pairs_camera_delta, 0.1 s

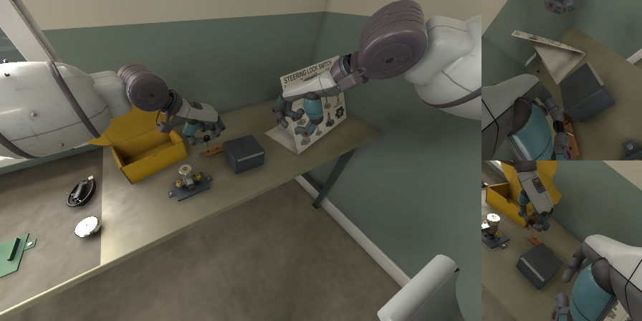R 143 -86 483, -1 70 71, -66 -54 52, 10, tips 24 36 133, 26 79 135, 9 54 92. L -117 -71 589, -6 55 83, -84 42 -34, 9, tips 24 -37 133, 27 -76 135, 9 -56 79. Base. Camera 485, 0 -70 -71

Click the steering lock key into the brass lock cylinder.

R: position x=+0 y=+0 z=+0 rotation rx=+0.0 ry=+0.1 rz=-0.1 grip=+1 thumb thumb_x=+0 thumb_y=+0 thumb_z=+0 index index_x=+0 index_y=+0 index_z=+0 middle middle_x=+0 middle_y=+1 middle_z=+0 | L: position x=-26 y=+22 z=-45 rotation rx=-0.7 ry=+0.1 rz=+0.1 grip=-9 thumb thumb_x=+1 thumb_y=-9 thumb_z=-3 index index_x=+1 index_y=+9 index_z=-4 middle middle_x=+0 middle_y=+0 middle_z=+0 | base forward=+0 left=+0 turn_left=+0.0
